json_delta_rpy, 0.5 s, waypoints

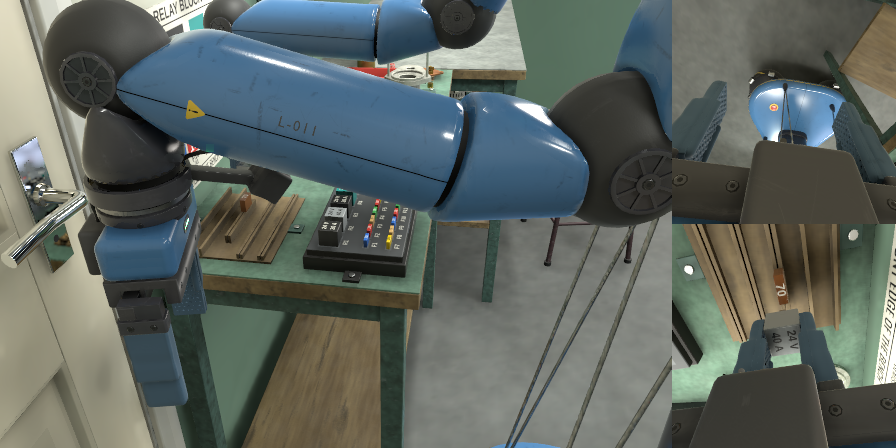R 552 -342 904, 1 0 -100, 96 -26 1, 27. L 558 172 987, 0 0 -100, 0 -100 0, 94. Base. Camera 438 538 1303, -2 -86 -51, -100 5 -4

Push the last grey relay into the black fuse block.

{"right": {"position": {"x": -119.0, "y": 6.6, "z": 0.8}, "rotation": {"roll": 0.1, "pitch": 0.4, "yaw": 0.1}, "grip": 0.01}, "left": {"position": {"x": -0.5, "y": 0.1, "z": 0.5}, "rotation": {"roll": 0.0, "pitch": -0.1, "yaw": 0.0}}, "base": {"forward": -0.1, "left": 0.1, "turn_left": 0.0}}
